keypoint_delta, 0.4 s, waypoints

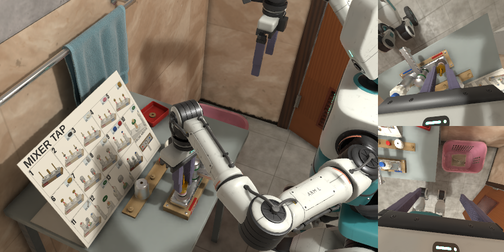R 267 673 1026, 0 100 0, 45 0 89, 128. L 20 843 657, 0 100 0, -70 0 -72, 28. Camera 942, 3 69 73, 100 -4 0

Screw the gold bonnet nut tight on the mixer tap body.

R500500500 L501500501511500533485500463
